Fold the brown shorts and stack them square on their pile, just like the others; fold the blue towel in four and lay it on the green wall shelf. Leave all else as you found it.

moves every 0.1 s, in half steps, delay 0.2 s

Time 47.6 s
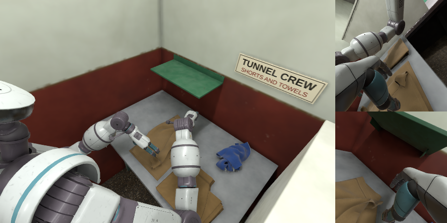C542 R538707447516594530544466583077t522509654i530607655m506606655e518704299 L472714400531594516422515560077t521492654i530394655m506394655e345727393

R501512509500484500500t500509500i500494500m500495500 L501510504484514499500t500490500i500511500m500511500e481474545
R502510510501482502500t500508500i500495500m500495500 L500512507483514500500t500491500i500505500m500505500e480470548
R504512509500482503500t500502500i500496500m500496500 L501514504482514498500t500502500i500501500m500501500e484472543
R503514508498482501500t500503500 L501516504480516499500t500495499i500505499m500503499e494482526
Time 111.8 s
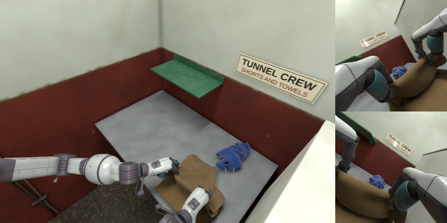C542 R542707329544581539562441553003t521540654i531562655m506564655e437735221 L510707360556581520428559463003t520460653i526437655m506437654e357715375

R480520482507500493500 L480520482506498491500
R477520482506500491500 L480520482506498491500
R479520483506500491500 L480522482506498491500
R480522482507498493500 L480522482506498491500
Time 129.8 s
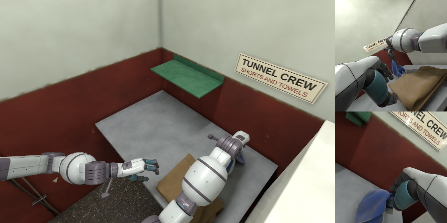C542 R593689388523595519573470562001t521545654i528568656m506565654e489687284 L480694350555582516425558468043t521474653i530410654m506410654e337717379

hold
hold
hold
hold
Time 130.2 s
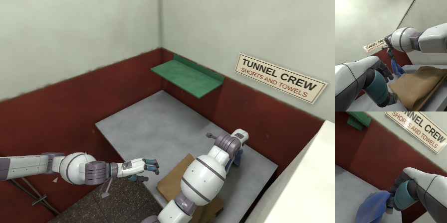C542 R592686388523595520573469562001t521545654i528568656m506565654e489688284 L480694350555582516425558468043t521474653i530410654m506410654e337717379

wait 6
Le499520471
Le500540441
Le501550421
L500500497e503548417
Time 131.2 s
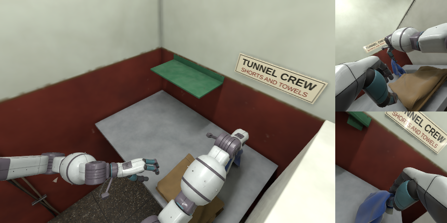C542 R592686388523595520573469562001t521545654i528568656m506565654e489688284 L480694350555582516425558468043t521474653i530410654m506410654e337719377

Le505546413
L500500500e508542411
Le509538408
Le512534406
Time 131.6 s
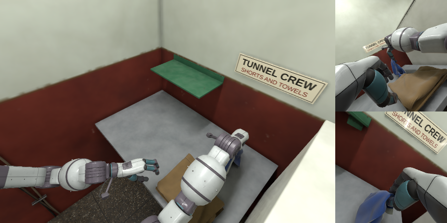C542 R592686388523595520573469562001t521545654i528568656m506565654e489688284 L480694350555582516425557468043t521474653i530410654m506410654e338728361

Le514530405
Le513522420
hold
hold
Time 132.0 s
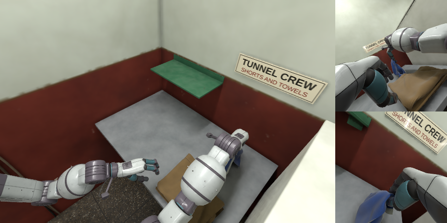C542 R592686388523595520573469562001t521545654i528568656m506565654e489688284 L480694350555582516425557468043t521474653i530410654m506410654e340736342

L500500500
R500500500
hold
R499490498 L498498501
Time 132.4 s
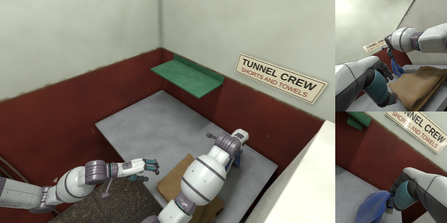C542 R592686388523595520573469562001t521545654i528568656m506565654e489688284 L480694350555582516425557468043t521474653i530410654m506410654e341737337

R496466498502498499500 L494496509500498500500e493496515
R492438496 L487492516e487492534
R489422495502498496500 L482490520502496499500e482488554
R486418498502498496500 L480492524502496499500e477482568
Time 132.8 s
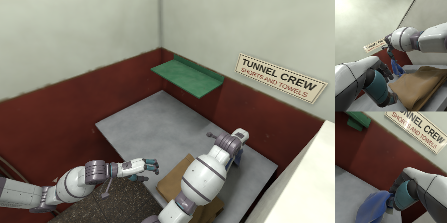C542 R591684388523595520572469562001t521545654i528568656m506565654e489687284 L480694351555582517425557467043t521474653i530410654m506410654e341737338

R487414499505496497500 L481490525500496500500e477480565
R486406500505496497500 L481488525500496500500e482484544
R483406500505498497500 L480488527502496499500
R480406502503498498500 L478488528502496499500
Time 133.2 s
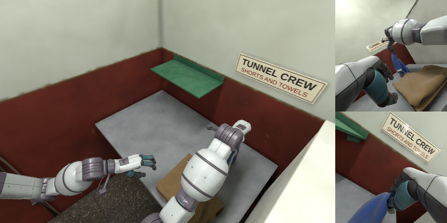C542 R589667388526594523570465562001t521545654i528568656m506565654e491683286 L476691356555581519426558466043t521474653i530410654m506410654e336733350

R478402503505496497500 L477486531502496499500e490506492
R476402507505496497500 L476486532502494499500
R471406508505496497500 L476488532502494499500
R469404512504496495500 L475484534502494499500
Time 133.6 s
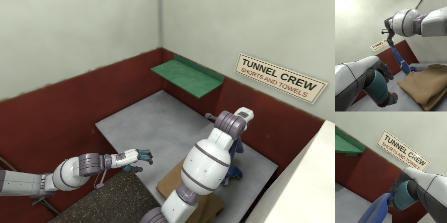C542 R585646388528592527568462563001t521545654i528568656m506565654e494676288 L472689361555581521428559464043t521474653i530410654m506410654e333733352

R466408514505496494500 L475486537503494500500
R463410516507496495500 L475484537502494499500
R461416518507496495500 L475484537502494499500
R459416519507496495500 L475486537502492499500
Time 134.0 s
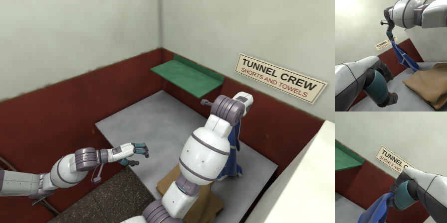C542 R579627390530590531565457563001t521545654i528568656m506565654e496669293 L466686369555580524430560462043t521474653i530410654m506410654e330732354

R455422519505496497500 L476486539503492500500
R450426523507494495500 L478486538502494499500
R447432525505494494500 L476484539503494498500
R447438525505496494500 L475486537502494499500
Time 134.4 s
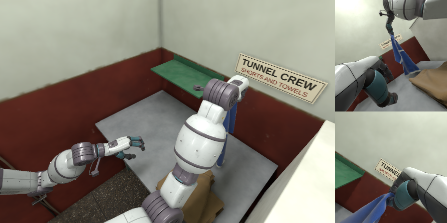C542 R570609394532588535561452563001t521545654i528568656m506565654e495661298 L461683377554579528432561459043t521474653i530410654m506410654e327731357

R445440526507496495500e506472505 L476484539502492499500e483490521
R442446529507494495500e508474501 L479484539502492499500e485490520
R442454526507494495500e498482511 L479486539504494499500
R439460528507496495500e491488516 L478488538503494500500
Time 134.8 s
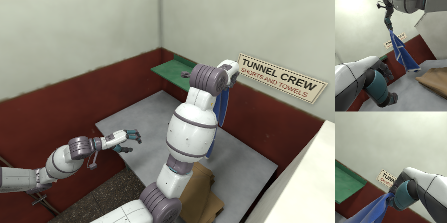C542 R559596400534585540557447563001t521545654i528568656m506565655e495656302 L456679385554578531435562457043t521474653i530410654m506410654e323730360

R434462532507496495500e504484502 L479486539502494499500
R433468530507496495500e504486499 L479486539502494499500
R435476526507494495500e496496508 L481488535502494499500
R435476526507494495500e501492502 L484486536502492499500
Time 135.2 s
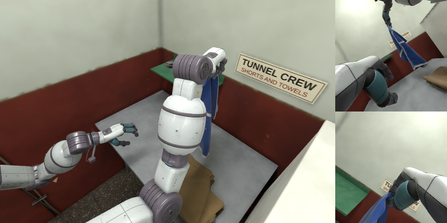C542 R546587406536582545553442562001t521545654i528568656m506565655e495652304 L452676393553577535437563455043t521474653i530410654m506410654e320728364

R434482527507494495500e506490498 L484490536502494499500
R435486526505496497500e499494506 L484488536503494498500
R434492524505496497500e489504512 L484490533503494498500
R433492523505496497500e498496501 L485490530502494499500
